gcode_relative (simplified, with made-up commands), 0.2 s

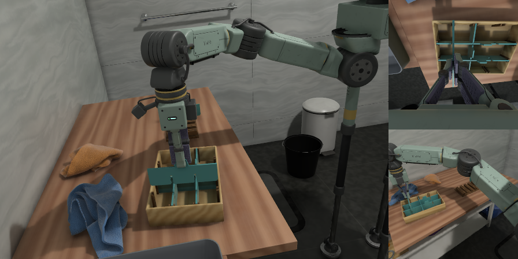R 814 243 142, 0 -1 -100, -21 -98 1, 3. Camera 872 850 517, -14 -88 -45, -97 20 -10

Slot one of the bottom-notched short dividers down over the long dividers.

G91 G1 X0.7 Y0.9 Z-8.1 A0.0 B0.0 C0.0 S0.0
